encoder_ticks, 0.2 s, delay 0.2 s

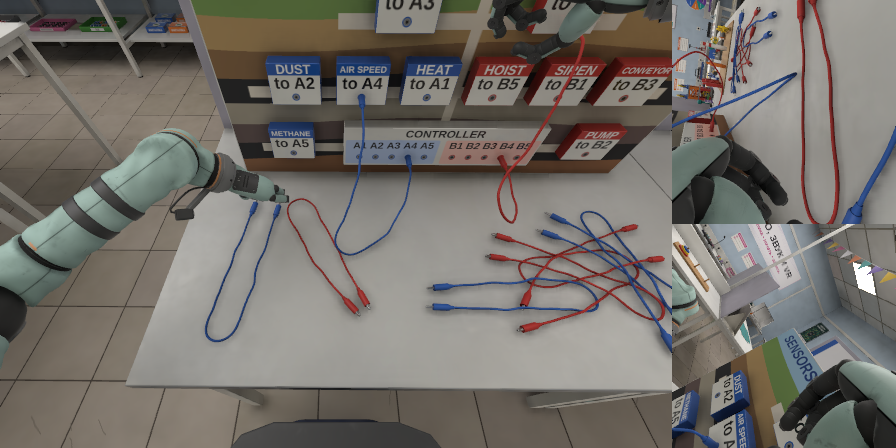R joints 72 83 -29 107 -80 55 137, 542 -189 362, 43 35 -83, 31 81 49, 7, tips 14 25 91, 15 53 92, 5 36 62. L joints 53 50 -35 98 100 -69 -49, 575 132 63, 50 -8 -86, 15 99 0, 7, tips 15 -26 91, 15 -54 91, 6 -36 63. Torso joints 177. Base. Head 0 41. Camera 186 0 504, 59 0 -80, 0 -100 0
2862,2988,1723,3270,1143,2670,3611,7,14,25,91,15,53,92,5,36,62,2656,2614,1648,3162,3186,1266,1495,7,15,-26,91,15,-54,91,6,-36,63,177,0,0,2048,2047,2518

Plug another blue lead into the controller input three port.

2862,2988,1722,3270,1142,2670,3611,7,14,25,91,15,53,92,5,36,63,2643,2603,1645,3150,3171,1279,1477,7,15,-25,90,14,-54,91,6,-36,63,178,0,0,2048,2049,2518
